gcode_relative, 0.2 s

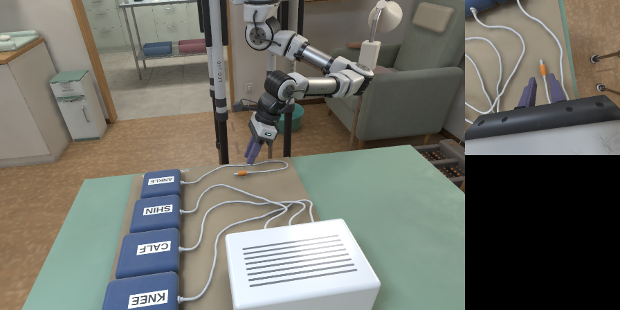R 632 -146 71, 3 -40 -92, -100 4 -5, 25. Base. Camera 1332 -296 574, -82 12 -57, 18 98 -6

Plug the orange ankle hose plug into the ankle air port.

G91 G1 X-0.3 Y-6.1 Z-14.6 A0.0 B0.0 C-0.5 S25.2
